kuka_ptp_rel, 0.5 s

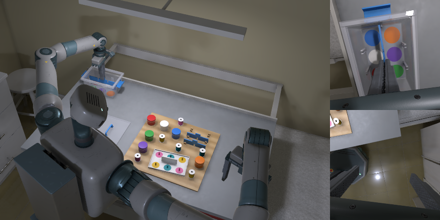R joints 25 113 1 120 -58 101 -151, 334 -502 363, 0 0 -100, 0 -100 0, 128. L joints 95 60 -104 67 -84 82 -64, 650 592 88, 0 0 -100, -94 -34 0, 3. Torso joints 679. Base. Camera -430 -724 1431, 57 44 -69, 64 -77 4

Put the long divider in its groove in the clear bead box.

R: PTP_REL {A1 0.05, A2 -0.01, A3 -0.03, A4 0.01, A5 -0.01, A6 0.01, A7 0.00}
L: PTP_REL {A1 -3.06, A2 -0.47, A3 0.01, A4 -0.77, A5 -0.13, A6 -2.80, A7 -0.26}
L: GRIP(0.3)
